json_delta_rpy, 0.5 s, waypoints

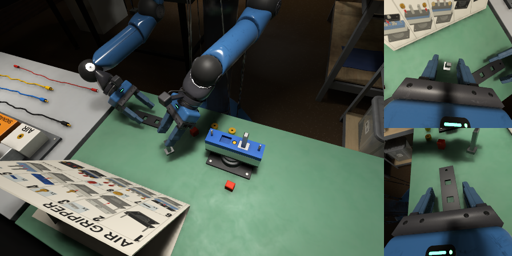R 450 -260 892, 24 73 -64, 95 -32 0, 68. L 587 -143 948, 37 -53 -76, -82 -57 0, 46. Base. Camera 913 6 1433, -59 -13 -80, -10 99 -8

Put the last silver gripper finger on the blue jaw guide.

{"right": {"position": {"x": 0.6, "y": -0.9, "z": -0.3}}, "left": {"position": {"x": -1.0, "y": -10.3, "z": -43.9}, "grip": 0.40}}
